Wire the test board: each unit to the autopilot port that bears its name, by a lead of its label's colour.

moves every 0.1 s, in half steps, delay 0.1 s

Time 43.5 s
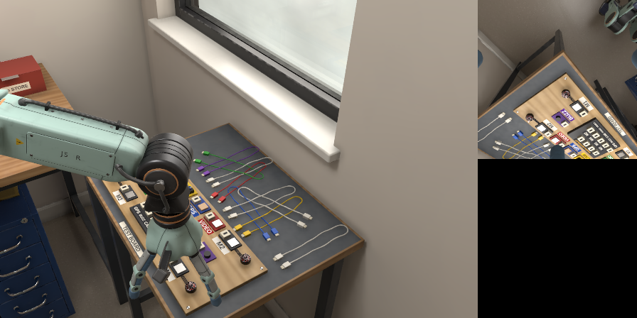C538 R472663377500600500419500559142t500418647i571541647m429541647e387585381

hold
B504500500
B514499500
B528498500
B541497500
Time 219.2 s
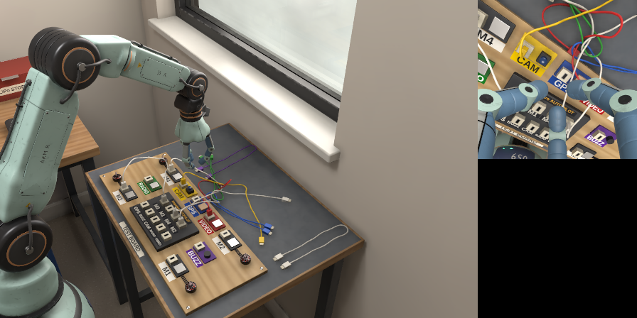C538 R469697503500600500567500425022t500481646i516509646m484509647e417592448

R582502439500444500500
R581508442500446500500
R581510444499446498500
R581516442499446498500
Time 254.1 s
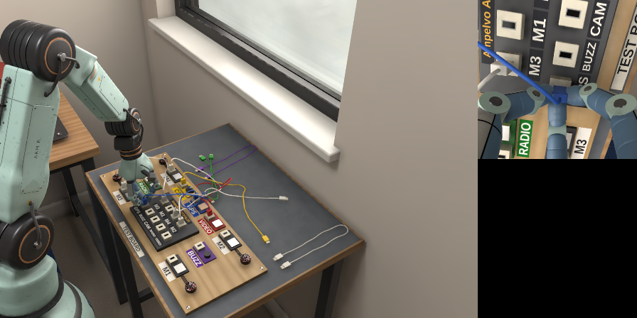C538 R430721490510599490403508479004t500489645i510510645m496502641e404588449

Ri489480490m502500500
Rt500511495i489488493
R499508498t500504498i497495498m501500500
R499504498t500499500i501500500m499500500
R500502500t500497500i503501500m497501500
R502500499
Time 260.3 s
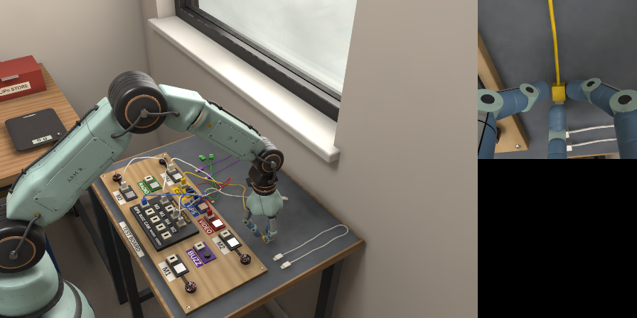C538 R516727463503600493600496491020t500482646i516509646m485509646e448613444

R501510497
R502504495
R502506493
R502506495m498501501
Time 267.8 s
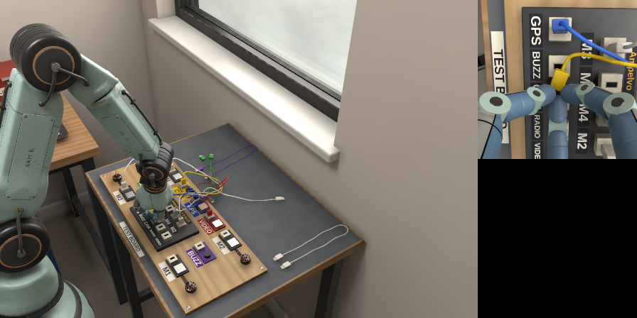C538 R439721474483595526598516508001t500489645i510507645m497502644e413586436

R504502494t500504498i495496497m504497498
R507502491m503498498
R507504489t500503499i497498498m501499499
R504502492496500495500t500502499i498499499
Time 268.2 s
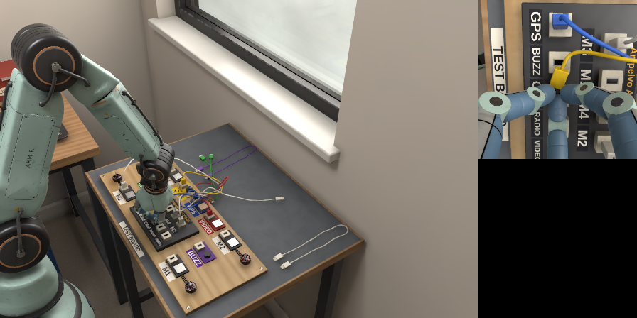C538 R440721473483595526598516508000t500489645i510506645m498502644e413586436

R503500497489498489500t500501500i499499500m500500501
R499500498489498487500t500498501i499499502m500500502
R499500498489498487500
R501500497489498487500i497498501
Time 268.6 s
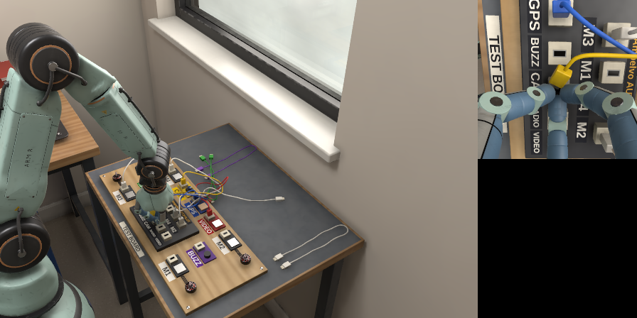C538 R441721472489597520599510508002t500488646i510506646m497502645e411585436

R501502497489498487500t500499500i495498500
R499504498491498488500i494498499
Ri493498499
Rt500504499i493499497m504498498
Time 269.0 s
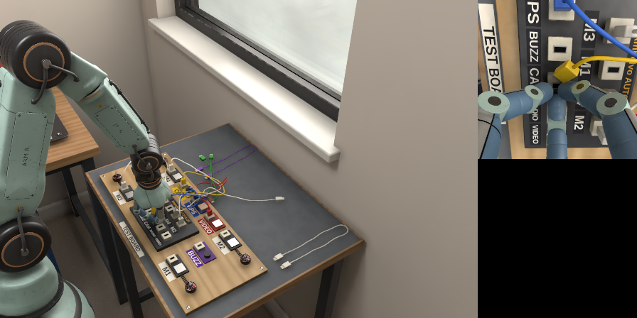C538 R441721471498599513600501510003t500486647i510503648m496501646e408584436

R500500500500500500500t500506498i491497495m507497496
Rt500506498
hold
hold
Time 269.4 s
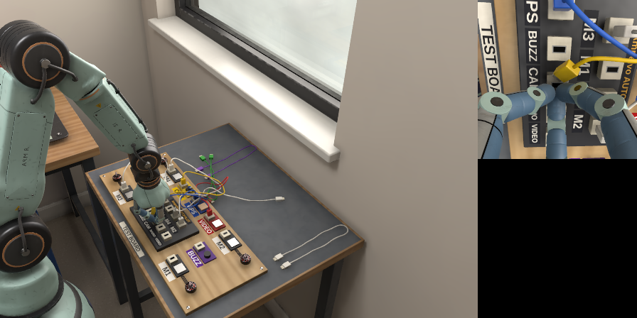C538 R441721471499599513600500510000t500489646i508502647m496501646e407584436

hold
R502498495m506497496
R505494492t500502499i495499497m503499497
R505486492t500497499i502503498m495503499
R506480493t500493501i508506500m488507501
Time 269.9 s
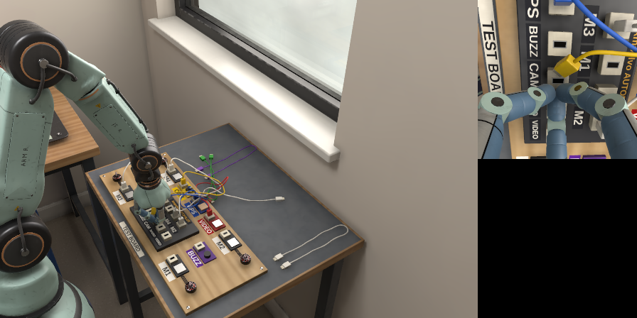C538 R442719470499599513600500510001t500489646i508503646m495502645e406583434

R503474497t500493501i509506501m488507501
R500474500500502500500
R497482503498510501500
R496492508494520500500i501501500
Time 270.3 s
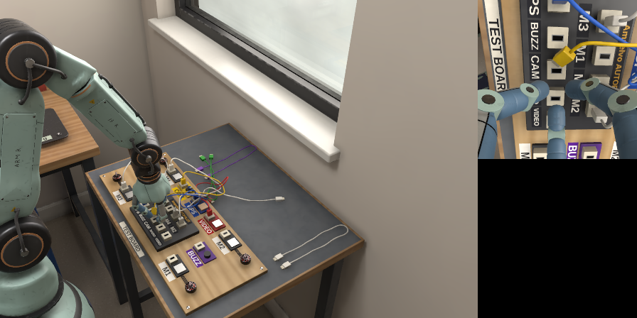C538 R442714470499599513600500506021t500482647i517509647m484508646e403581431

R496498512492528501500m500501500
R496498512492532501500i499500500
R495498510492532501500
R493500511494532502500
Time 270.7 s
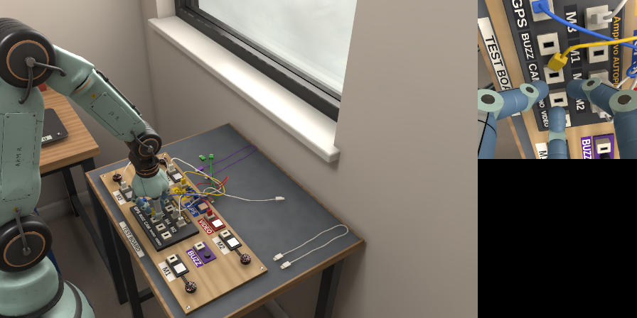C538 R441714472501600506599500484022t500482647i516509647m483509646e403582433

R494500513497532503500
R496500512497532503500
R495500510497532503500
R493500511501532502500
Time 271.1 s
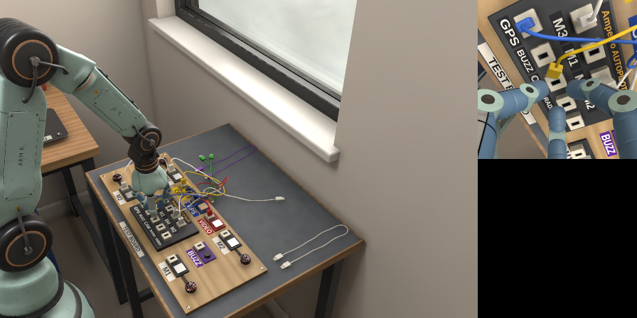C538 R440714474500600504593502463021t500482647i516509647m483509646e403582434

R493502511503532501500
R495504510504530500500
R496506512502520499500
R494508513500508500500
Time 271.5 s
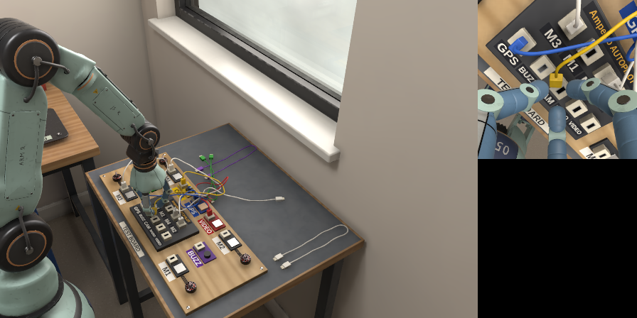C538 R439714477500600506582503443021t500482647i516509647m483509646e403582435

R495506508
R499502503
hold
hold
R503504501502500499500
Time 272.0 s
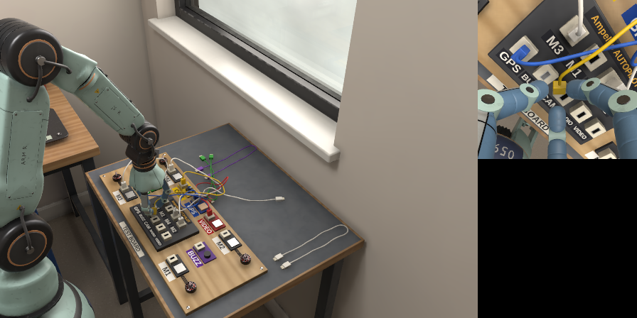C538 R439715478500600506581503441021t500482647i516509647m483509646e404583436

R503508501
R503512501
R500516500502502499500
R500514500
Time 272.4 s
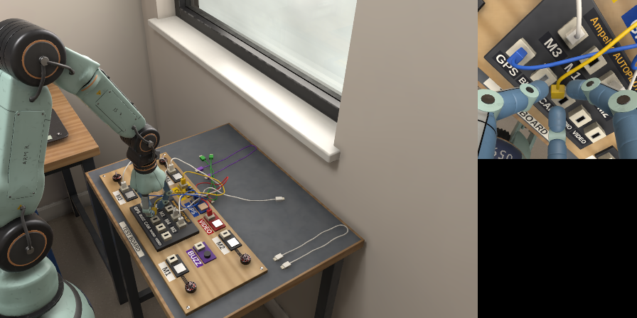C538 R439717478501600506581503441021t500482647i516509647m483509646e405583437

R500510500
hold
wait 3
R500502500
hold
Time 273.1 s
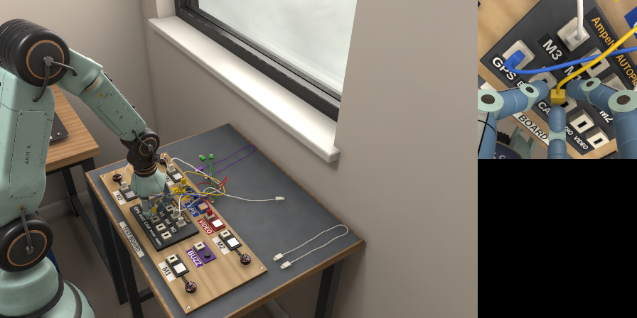C538 R439719478501600507580504441021t500482647i516509647m483509646e406584438

hold
hold
Rt500505500i495497500m504498500
hold
Rt500505500i495497500m504498500
